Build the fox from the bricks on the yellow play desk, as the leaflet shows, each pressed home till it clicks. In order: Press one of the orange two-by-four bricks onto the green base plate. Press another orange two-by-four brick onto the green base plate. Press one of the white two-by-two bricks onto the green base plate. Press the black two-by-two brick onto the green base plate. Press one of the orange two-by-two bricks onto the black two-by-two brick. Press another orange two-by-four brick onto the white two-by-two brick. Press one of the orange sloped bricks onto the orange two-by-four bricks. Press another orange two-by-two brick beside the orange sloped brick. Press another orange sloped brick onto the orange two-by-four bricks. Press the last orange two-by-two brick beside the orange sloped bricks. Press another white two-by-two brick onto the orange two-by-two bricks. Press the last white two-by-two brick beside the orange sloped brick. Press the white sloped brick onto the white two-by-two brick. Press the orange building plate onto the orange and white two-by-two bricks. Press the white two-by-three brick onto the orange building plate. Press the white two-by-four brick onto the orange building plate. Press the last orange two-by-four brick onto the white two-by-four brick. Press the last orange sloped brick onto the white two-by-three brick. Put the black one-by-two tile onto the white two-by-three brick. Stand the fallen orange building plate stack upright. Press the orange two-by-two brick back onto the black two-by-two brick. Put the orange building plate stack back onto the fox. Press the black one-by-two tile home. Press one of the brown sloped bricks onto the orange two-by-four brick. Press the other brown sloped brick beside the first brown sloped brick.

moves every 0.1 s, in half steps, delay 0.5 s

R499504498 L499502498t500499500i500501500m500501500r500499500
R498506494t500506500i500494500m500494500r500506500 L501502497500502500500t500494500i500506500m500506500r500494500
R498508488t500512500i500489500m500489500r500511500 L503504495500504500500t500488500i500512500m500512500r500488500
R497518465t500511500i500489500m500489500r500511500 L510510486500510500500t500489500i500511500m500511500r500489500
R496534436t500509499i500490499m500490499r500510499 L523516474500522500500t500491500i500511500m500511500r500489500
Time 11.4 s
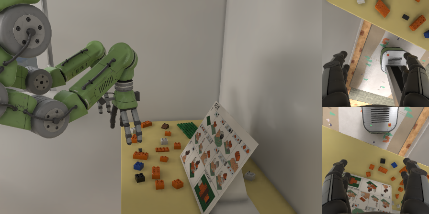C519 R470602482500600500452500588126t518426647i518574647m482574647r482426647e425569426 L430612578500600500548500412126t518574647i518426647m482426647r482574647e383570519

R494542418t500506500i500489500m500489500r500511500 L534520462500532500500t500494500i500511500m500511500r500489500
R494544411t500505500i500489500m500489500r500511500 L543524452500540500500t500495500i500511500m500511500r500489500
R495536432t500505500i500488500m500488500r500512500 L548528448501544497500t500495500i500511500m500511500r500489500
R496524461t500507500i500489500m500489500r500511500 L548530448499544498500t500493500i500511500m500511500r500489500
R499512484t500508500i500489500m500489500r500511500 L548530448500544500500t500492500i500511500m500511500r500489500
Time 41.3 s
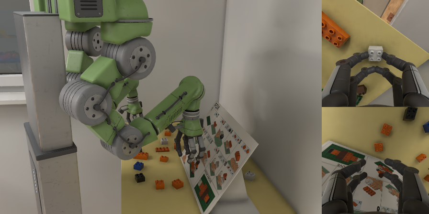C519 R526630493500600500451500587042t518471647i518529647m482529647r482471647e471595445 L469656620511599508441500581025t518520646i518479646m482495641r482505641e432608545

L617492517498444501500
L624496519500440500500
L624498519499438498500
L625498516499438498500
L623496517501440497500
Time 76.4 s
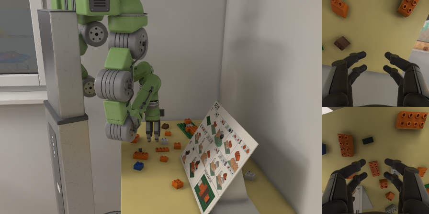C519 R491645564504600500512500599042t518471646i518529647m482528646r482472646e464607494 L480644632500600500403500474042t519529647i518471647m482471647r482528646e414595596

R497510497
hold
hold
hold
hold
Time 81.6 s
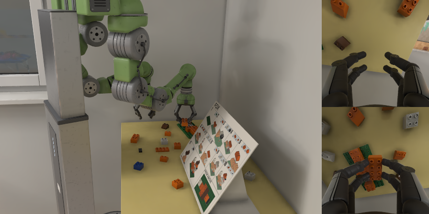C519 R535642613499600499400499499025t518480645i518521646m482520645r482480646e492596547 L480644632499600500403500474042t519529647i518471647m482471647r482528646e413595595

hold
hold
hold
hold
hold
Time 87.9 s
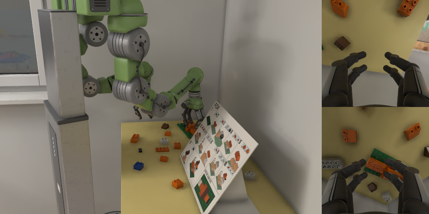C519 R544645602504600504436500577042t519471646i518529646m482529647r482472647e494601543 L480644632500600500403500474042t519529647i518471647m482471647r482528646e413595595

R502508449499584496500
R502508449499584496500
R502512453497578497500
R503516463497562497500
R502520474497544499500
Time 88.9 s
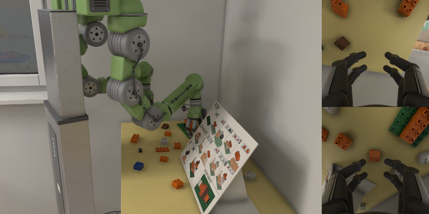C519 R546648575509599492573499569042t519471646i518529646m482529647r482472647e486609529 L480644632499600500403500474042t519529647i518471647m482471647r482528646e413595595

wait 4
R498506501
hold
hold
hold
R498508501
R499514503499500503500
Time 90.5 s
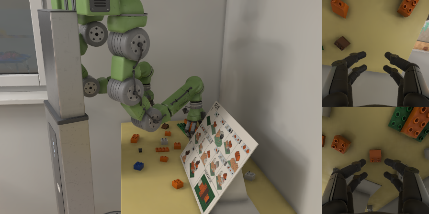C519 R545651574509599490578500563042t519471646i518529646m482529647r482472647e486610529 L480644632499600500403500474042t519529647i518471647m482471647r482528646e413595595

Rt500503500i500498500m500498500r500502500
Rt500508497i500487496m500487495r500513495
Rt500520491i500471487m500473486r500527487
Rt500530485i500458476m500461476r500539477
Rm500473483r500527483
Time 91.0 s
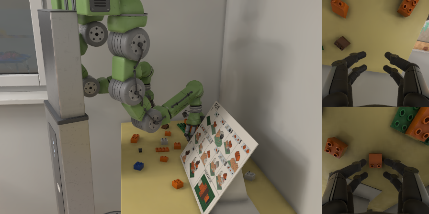C519 R545656575508599489578501563036t519474646i518526646m482526647r482475647e486612529 L480644632499600500403500474042t519529647i518471647m482471647r482528646e413595595

Rt500531485i500458476m500475485r500525485
Rt500530485
hold
hold
R500500500
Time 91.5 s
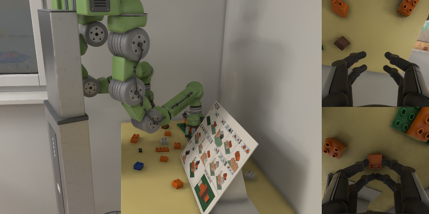C519 R545657575508599489578501563025t519480646i518521646m482505640r482495640e486612529 L480644632499600500403500474042t519529647i518471647m482471647r482528646e413595595

R499492503
R499478509500502500500
R500464519500508500500
R503458547502518499500
R506458578502528499500
R508468601500536500500
R508478609502540499500
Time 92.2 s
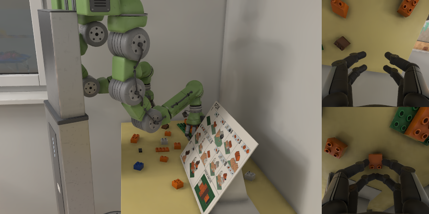C519 R545655575508599489578501563025t519480645i518521646m482505640r482495641e486611529 L480644632499600500403500474042t519529647i518471647m482471647r482528646e413595595

R505490593503534501500
R503500566503524501500
R501506535502512499500
R500508513504504499500
R500508500502502499500
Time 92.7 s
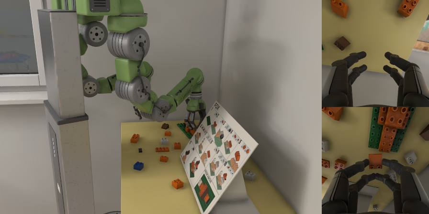C519 R546644594506599488591500543025t519480645i518521646m482505640r482495641e494605542 L480644632499600500403500474042t519529647i518471647m482471647r482528646e413595596

hold
hold
hold
hold
hold
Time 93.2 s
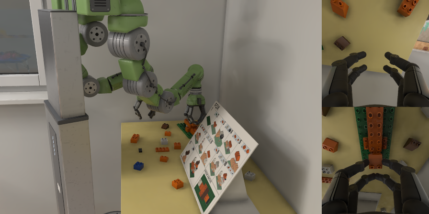C519 R547644607504599488596500528025t519480645i518521646m482505640r482495641e500600553 L480644632500600500403500474042t519529647i518471647m482471647r482528646e413595595

hold
R500504500
R501506502497502499500
R499510503
R499516503496502501500
R498520501
R500520500
R500518500
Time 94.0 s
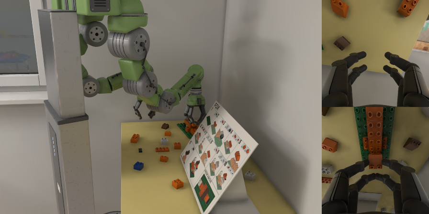C519 R547644607504599488596500528025t519480645i518521646m482505640r482495641e500601553 L480644632500600500403500474042t519529647i518471647m482471647r482528646e413595595

R501514502
R499512503
R498510501
R500508500
R500510500
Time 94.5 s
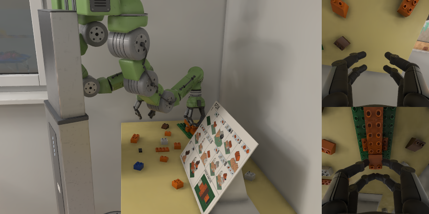C519 R547647607503599485597501526025t519480645i518521646m482505640r482495641e500600554 L480644632499600500403500474042t519529647i518471647m482471647r482528646e413595595

R500512500
R500514500
R499516498
R499518498
R501520497
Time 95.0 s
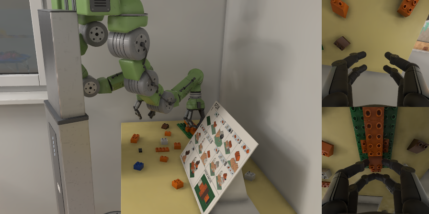C519 R547649607503599485597501526025t519480645i518521646m482505640r482495641e500601554 L480644632500600500403500474042t519529647i518471647m482471647r482528646e413595595

R499518498
R499518498
hold
hold
R499516498t500516494i500476491m500487493r500514493
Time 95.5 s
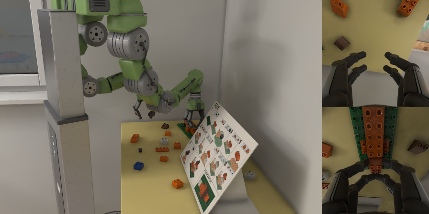C519 R547651608504599486597500526025t518480645i518521645m482505640r482495641e500601554 L480644632500600500403500474042t519529647i518471647m482471647r482528646e413595595

R499514498t501500500i500499500m500499500r500501500
R499510498t500499500i500501500m500501500r500499500
R499508498t500499500i500501500m500501500r500499500
R499502498t500499500i500501500m500501500r500499500
R499498498499500498500t500498500i500502500m500502500r500498500
Rt500492500i500507500m500514502r500486502
Rt500492501m500517504r500483504
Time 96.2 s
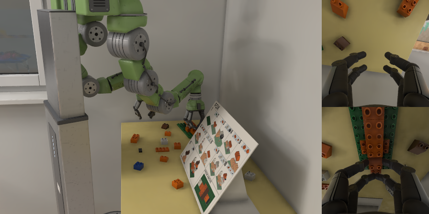C519 R547651608504599487597500526026t518479645i518522646m482506641r482494642e500601554 L480644632500600500403500474042t519529647i518471647m482471647r482528646e413595596

R500500500t500495501i500504501m500516504r500484504
R500494500t500500501i500500501m500510503r500490503
R496482495500494500500m500506501
R491474486500486500500t500501500i500499500r500497500
R479476469500468500500
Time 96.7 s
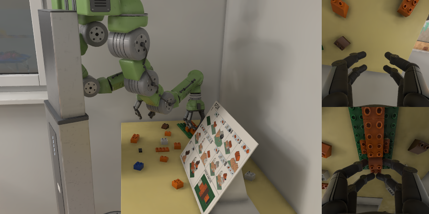C519 R547651607504599486597500526035t519475646i518526646m482511642r482489642e500602554 L480644632500600500403500474042t519529647i518471647m482471647r482528646e413595595

R469486451500450500500
R461498437500434500500
R456508428498424501500
R454514423498420501500
R453514421498418501500
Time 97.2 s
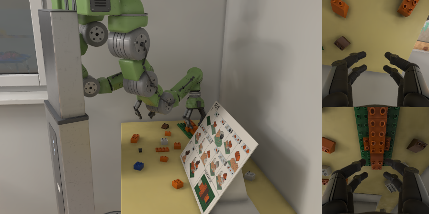C519 R546647606505599486595500531042t519471647i518529647m482528646r482472647e499602553 L480644632499600500403499474042t519529647i518471647m482471647r482528646e413595595

R454516423498420501500
R456518428498426501500
R465520444498442501500
R476522459497460499500
R486520477498478501500
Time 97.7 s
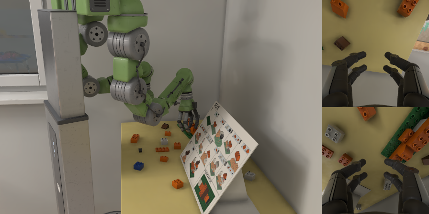C519 R536645589512599492559499580042t519471647i518529647m482528646r482471646e485609534 L480644632500600500403500474042t519529647i518471647m482471647r482528646e413595595

R493516492500492500500
R499510498500498500500
hold
hold
hold
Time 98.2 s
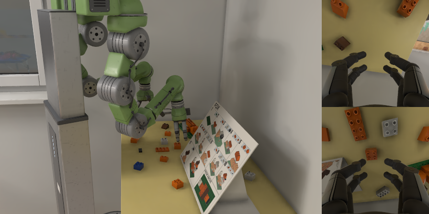C519 R526648573515599500503500600042t519471647i518529647m482528646r482471646e471612515 L480644632500600500403500474042t519529647i518471647m482471647r482528646e414595596

hold
R497508499
R499512498
R499518498
R499524498501502502500
R499526498
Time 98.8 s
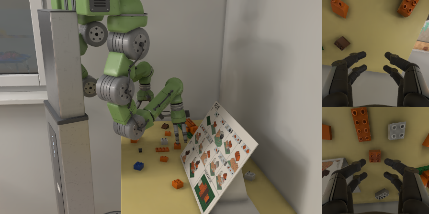C519 R525650572515599500499500600042t519471647i518529647m482528646r482471646e470612513 L480644632499600500403500474042t519529647i518471647m482471647r482528646e414595596

R499524498t500503500i500497500m500498500r500502500
R500520500t500509500i500491500m500493500r500508500
R500514500t500512500i500488500m500489500r500512500
Rt500502500i500496500m500495500r500504500
R497506499t500508496i500487495m500489496r500511496
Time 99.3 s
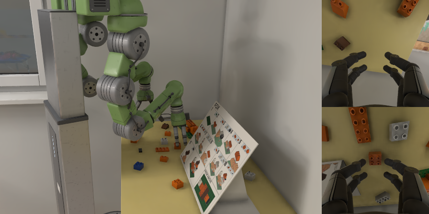C519 R525653571514599500500500600042t519471647i518529647m482528646r482471646e470613513 L480644632500600500403500474042t519529647i518471647m482471647r482528646e414595596

Rt500520490i500471486m500475488r500525487
Rt500531484i500459476m500464478r500537478
Rm500473484r500527484
Rt500531485i500458476m500477487r500523487
hold
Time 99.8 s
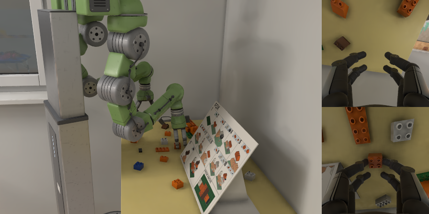C519 R525656571514599500500500600029t519478647i518522647m482520646r482480646e470613512 L480644632500600500403500474042t519529647i518471647m482471647r482528646e414595596

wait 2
R499500498
R500492500
R501478504500504500500
R507466508500510500500
R517464520500526500500
R530466534498546501500
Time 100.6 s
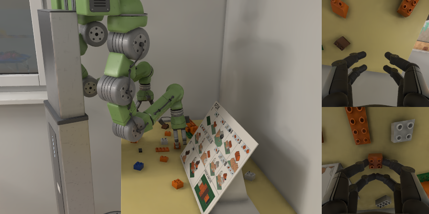C519 R525657571514599500500500600025t519480645i518521646m482505640r482495640e469613512 L480644632500600500403500474042t519529647i518471647m482471647r482528646e414595596

R541474550498564501500
R549482560500576500500
R554486562500580500500
R553488560502582499500
R551490559501580497500
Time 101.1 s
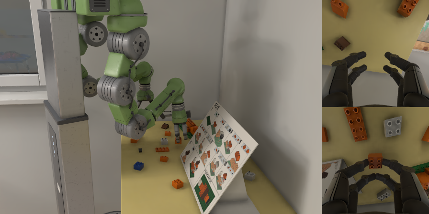C519 R527649573514599499510500600025t519480645i518521646m482505640r482495640e473612516 L480644632500600500403500474042t519529647i518471647m482471647r482528646e414595596

R547492554501574497500
R537500543502558499500
R527510531502542499500
R516512516502522499500
R506510504502508499500
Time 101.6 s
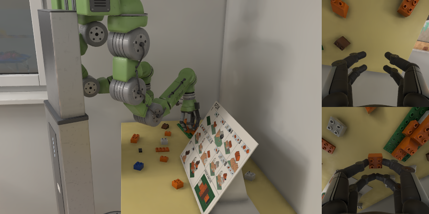C519 R540643589509599490572501570025t519480645i518521646m482505640r482495640e489607537 L480644632499600500403500474042t519529647i518471647m482471647r482528646e413595596

R500508500
hold
hold
hold
hold
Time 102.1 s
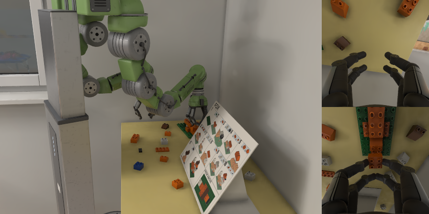C519 R549643599503599486596501528025t519480645i518521646m482505640r482495640e500603550 L480644632499600500403500474042t519529647i518471647m482471647r482528646e413595595

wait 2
R500506500499500498500
R502508499
R503512501
R503516501
R500520500
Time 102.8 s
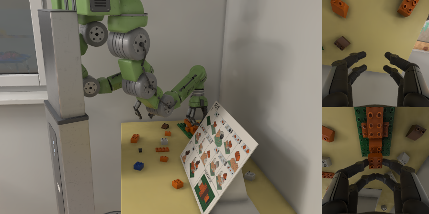C519 R549643599504599487596500527025t519480645i518521646m482505640r482495640e500603549 L480644632499600500403500474042t519529647i518471647m482471647r482528646e413595595

R500524500
R501522502
R501516502i500457475
R498512501
R500510500
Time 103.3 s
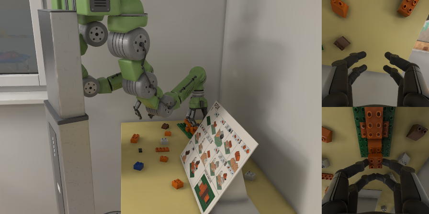C519 R549645599504599486596500527025t519480645i518521646m482505640r482495640e499603550 L480644632499600500403500474042t519529647i518471647m482471647r482528646e413595595

R500510500
R500510500
R500514500
R500516500
R499518498
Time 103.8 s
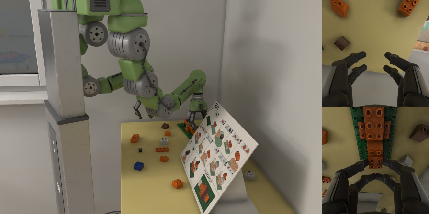C519 R549649600504599486596500527025t519480645i518521646m482505640r482495640e499605549 L480644632499600500403500474042t519529647i518471647m482471647r482528646e413595595

R499520498
R499520498
R499520498
hold
hold
